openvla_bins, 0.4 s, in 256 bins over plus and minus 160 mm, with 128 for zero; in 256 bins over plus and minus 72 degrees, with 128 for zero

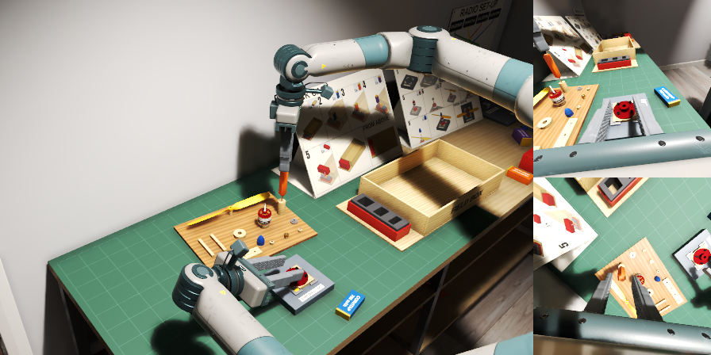R 48 -40 1257, -4 83 55, -16 54 -83, 40. L 48 197 1084, 68 -1 73, 66 44 -61, 45. Base. Camera 835, 5 -83 -56

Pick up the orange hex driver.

128 126 127 127 145 139 79 128 128 128 128 128 128 89 128 128 128
